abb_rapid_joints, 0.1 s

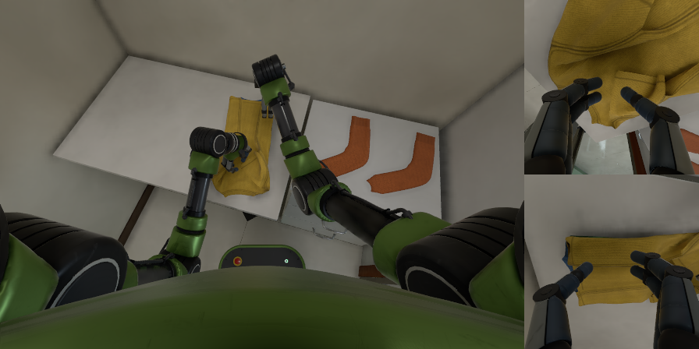R joints -22 30 84 -16 -77 -157, 663 -23 906, 1 -1 -100, -100 5 -1, 52, tips 0 -35 146, 12 34 147, -12 34 147. L joints -14 -4 121 21 -81 150, 457 84 851, 2 -1 -100, 67 -74 2, 25, tips 0 21 146, 12 -21 146, -12 -21 146. Torso joints 590. Base. Camera 93 0 1572, 40 0 -92, 0 -100 0
T_ROB_R: MoveAbsJ [-21.7,29.7,84.3,-16.5,-76.7,-157.0], vmax, fine, tool0;
T_ROB_R: g_MoveTo 52.2;
T_ROB_R: Set_thumb [0.0,-35.3,145.7];
T_ROB_R: Set_index [11.5,34.1,146.7];
T_ROB_R: Set_middle [-11.5,34.0,146.9];
T_ROB_L: MoveAbsJ [-14.5,-4.1,120.6,20.9,-80.9,150.1], vmax, fine, tool0;
T_ROB_L: g_MoveTo 25.2;
T_ROB_L: Set_thumb [0.0,21.4,145.5];
T_ROB_L: Set_index [11.5,-21.0,146.4];
T_ROB_L: Set_middle [-11.5,-21.0,146.4];
Set_torso [590.0];
Set_base [0.0,0.0,0.0];

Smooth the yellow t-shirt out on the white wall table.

T_ROB_R: MoveAbsJ [-20.3,34.8,72.6,-16.4,-70.2,-155.2], vmax, fine, tool0;
T_ROB_R: g_MoveTo 55.2;
T_ROB_R: Set_thumb [0.0,-36.9,145.8];
T_ROB_R: Set_index [11.5,35.7,146.7];
T_ROB_R: Set_middle [-11.5,35.9,146.9];
T_ROB_L: MoveAbsJ [-15.3,-2.6,117.4,22.9,-80.9,147.0], vmax, fine, tool0;
T_ROB_L: g_MoveTo 25.0;
T_ROB_L: Set_thumb [0.0,22.0,145.6];
T_ROB_L: Set_index [11.5,-20.6,146.4];
T_ROB_L: Set_middle [-11.5,-21.3,146.4];
Set_base [0.1,0.1,0.0];
